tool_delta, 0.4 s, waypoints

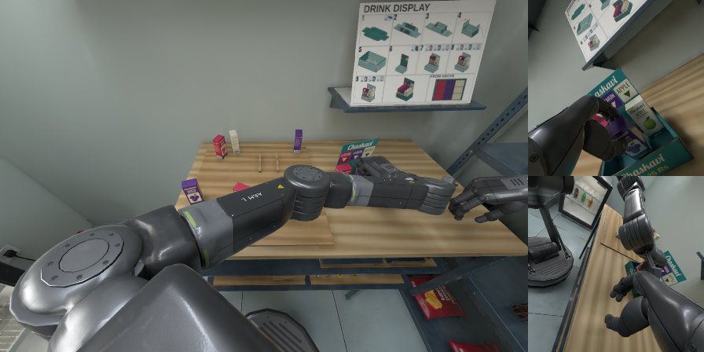R 531 410 254, 0 100 0, -94 0 34, 31, tips 15 24 124, 24 70 126, 7 70 126, -10 40 66, -22 39 60. L 349 442 448, -12 86 50, 21 51 -83, 29, tips 16 -23 124, 24 -67 125, 6 -67 125, -10 -42 56, -22 -42 51. Base. Head 35 43. Camera 543, -1 70 71, 100 2 0

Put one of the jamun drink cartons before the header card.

R500500500500500500499t500500500i500500500m500500500r500500500l500500499 L499478518500500501485t501484496i499507498m500507498r500500500l500500500 B500500500
